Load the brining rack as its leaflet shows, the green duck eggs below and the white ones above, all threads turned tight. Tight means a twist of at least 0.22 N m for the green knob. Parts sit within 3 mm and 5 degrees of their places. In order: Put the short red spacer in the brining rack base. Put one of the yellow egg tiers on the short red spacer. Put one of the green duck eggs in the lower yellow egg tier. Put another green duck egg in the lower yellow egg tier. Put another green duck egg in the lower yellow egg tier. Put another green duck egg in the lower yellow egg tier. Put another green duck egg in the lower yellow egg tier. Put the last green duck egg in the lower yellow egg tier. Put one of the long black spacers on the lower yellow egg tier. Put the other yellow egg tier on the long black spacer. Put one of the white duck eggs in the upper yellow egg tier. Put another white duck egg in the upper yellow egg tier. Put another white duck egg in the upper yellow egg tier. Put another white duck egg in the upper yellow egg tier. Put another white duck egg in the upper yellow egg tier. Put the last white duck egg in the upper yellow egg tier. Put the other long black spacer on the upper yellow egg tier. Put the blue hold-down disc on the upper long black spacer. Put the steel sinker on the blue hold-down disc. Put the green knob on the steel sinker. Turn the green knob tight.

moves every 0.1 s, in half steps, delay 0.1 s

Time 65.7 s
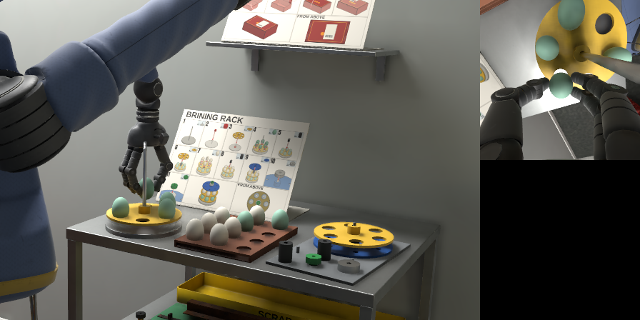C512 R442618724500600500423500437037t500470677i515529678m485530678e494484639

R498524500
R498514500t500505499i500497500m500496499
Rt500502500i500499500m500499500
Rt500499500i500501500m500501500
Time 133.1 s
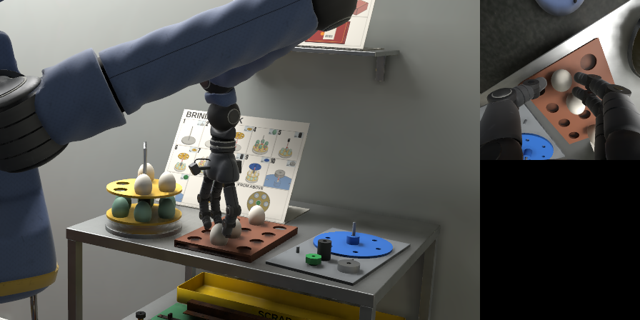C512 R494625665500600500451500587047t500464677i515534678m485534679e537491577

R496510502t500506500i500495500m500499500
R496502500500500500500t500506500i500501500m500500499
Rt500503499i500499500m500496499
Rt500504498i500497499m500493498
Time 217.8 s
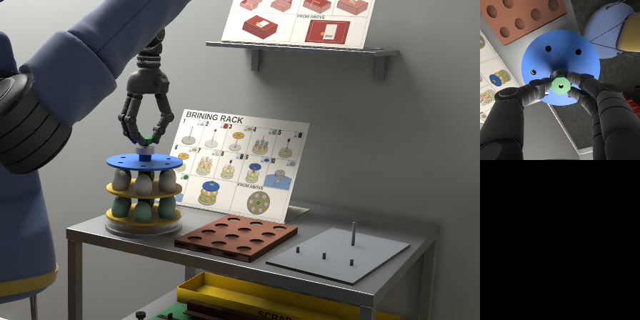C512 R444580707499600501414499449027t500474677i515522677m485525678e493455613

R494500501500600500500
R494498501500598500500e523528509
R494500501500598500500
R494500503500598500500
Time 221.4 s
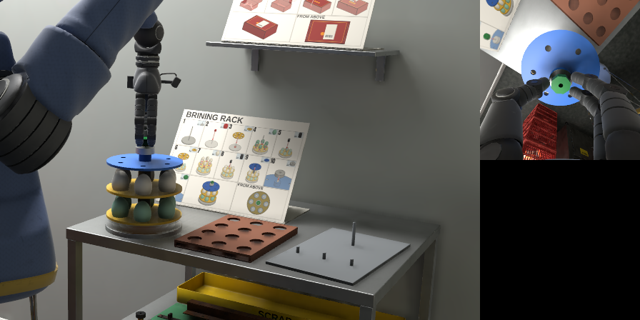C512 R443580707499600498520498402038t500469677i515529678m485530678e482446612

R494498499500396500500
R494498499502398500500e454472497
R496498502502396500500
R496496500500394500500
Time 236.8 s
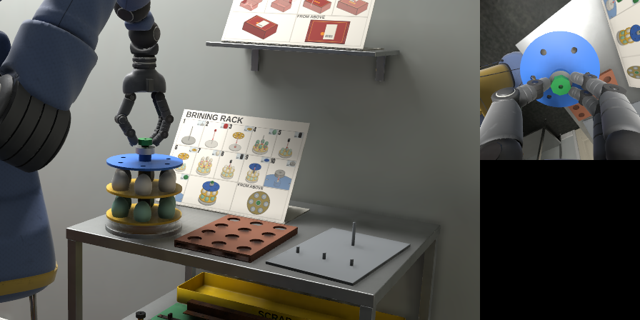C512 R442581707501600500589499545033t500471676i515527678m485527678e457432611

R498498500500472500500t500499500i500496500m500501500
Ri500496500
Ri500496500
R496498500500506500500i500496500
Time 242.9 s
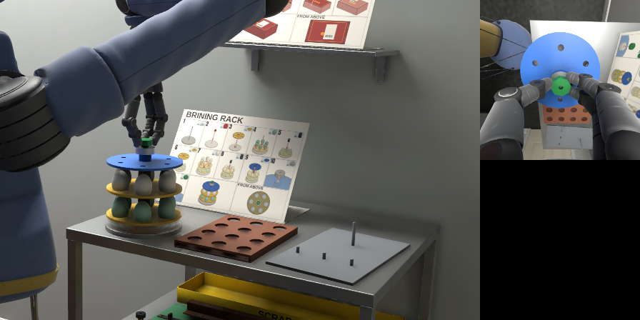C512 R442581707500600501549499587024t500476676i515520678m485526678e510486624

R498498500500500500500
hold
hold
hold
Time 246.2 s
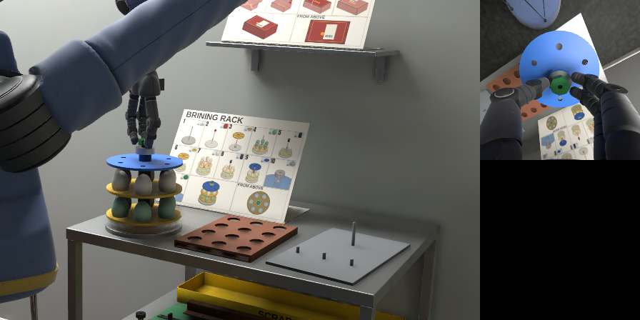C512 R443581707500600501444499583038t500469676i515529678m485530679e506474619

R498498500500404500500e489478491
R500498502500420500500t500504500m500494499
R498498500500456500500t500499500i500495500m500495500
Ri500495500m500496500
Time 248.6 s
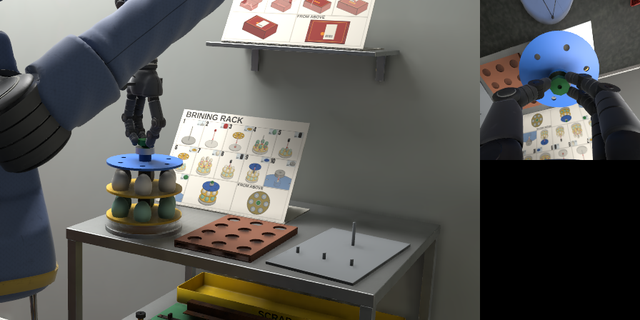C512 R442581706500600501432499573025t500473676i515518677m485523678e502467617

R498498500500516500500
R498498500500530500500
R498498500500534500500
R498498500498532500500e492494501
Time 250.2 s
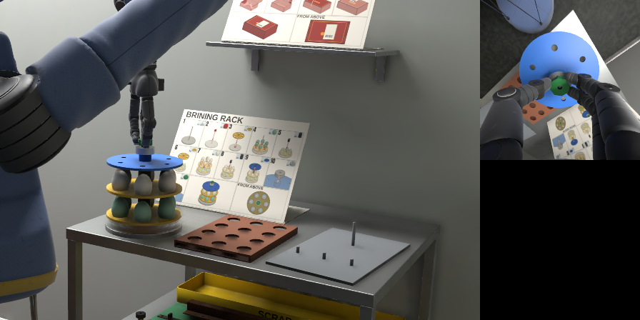C512 R442581707500600501466499594024t500474676i515517677m485524678e502469618

R498498500500500500500
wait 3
Rt500513495i500492497m500484495
Rt500506498i500497499m500493498
Rt500499500i500501500m500501500
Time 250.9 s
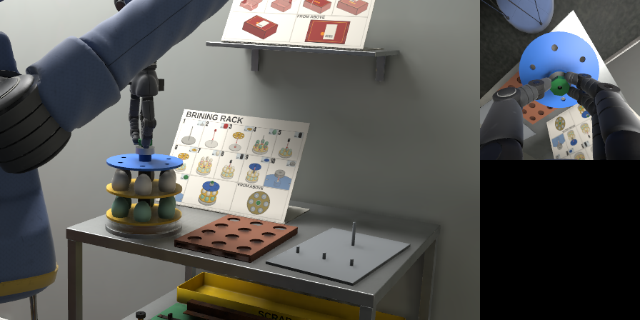C512 R442581707500600501465499594025t500474676i515517677m485524678e502469617

Rt500498500i500502500m500502500
Rt500497500i500503500m500503500
Rt500496500i500504500m500503500
Rt500493500i500514500m500507500
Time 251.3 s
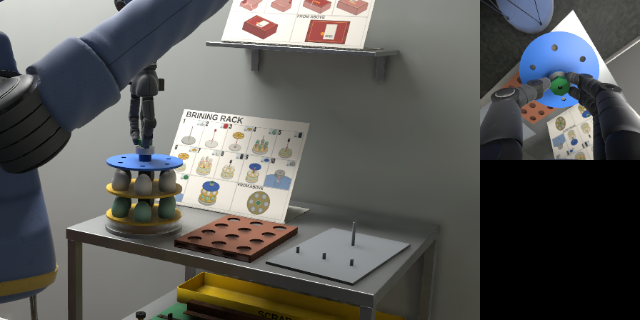C512 R442581707500600501466499594030t500471676i515520677m485527678e503469617

Rt500495501i500514501m500506500
Ri500510501
hold
hold
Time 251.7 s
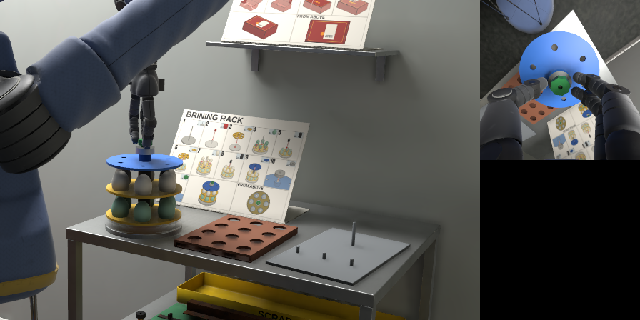C512 R442581706500600501466499594046t500465677i515533678m485533678e503469617

R496486500500502500500
R498470500e483470488
R498444500e463438473
R496422500e459436469
R496414500
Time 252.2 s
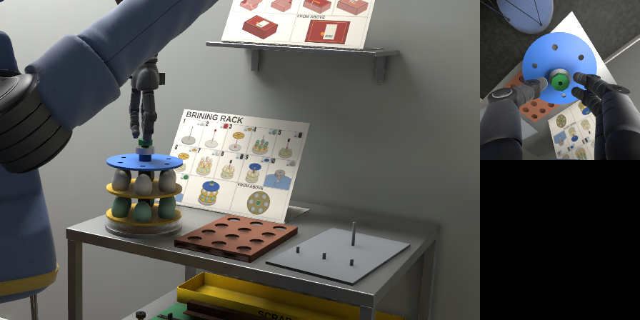C512 R442575706500600501467499594046t500465677i515533678m485534678e499462614

R500418502498500500500
R500434502
R498456502
R496476502
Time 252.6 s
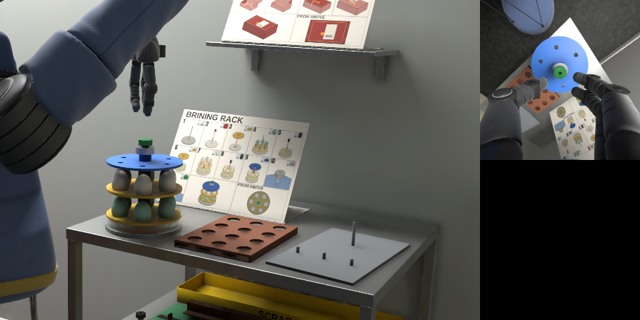C512 R442558706500600500467500594046t500465677i515533678m485534678e493453609

hold
hold
hold
hold
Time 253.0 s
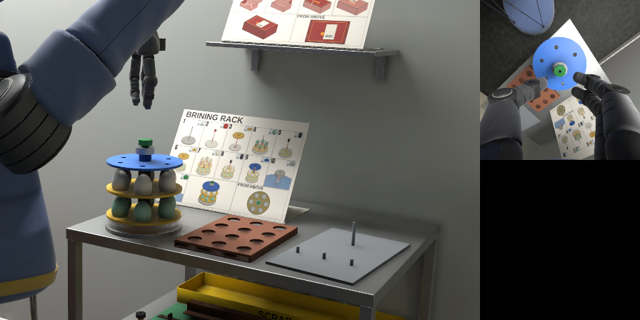C512 R442556707500600500467500594046t500465677i515533678m485534678e492452608

hold
hold
hold
hold
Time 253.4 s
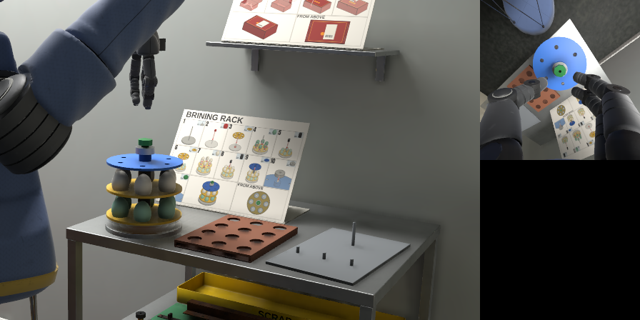C512 R442556707500600500467500594046t500465677i515533678m485534678e492452608

hold
hold
hold
hold
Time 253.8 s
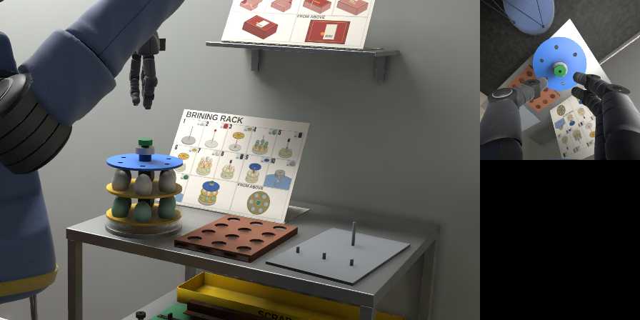C512 R442556707500600500467500594046t500465677i515533678m485534678e492452608

done
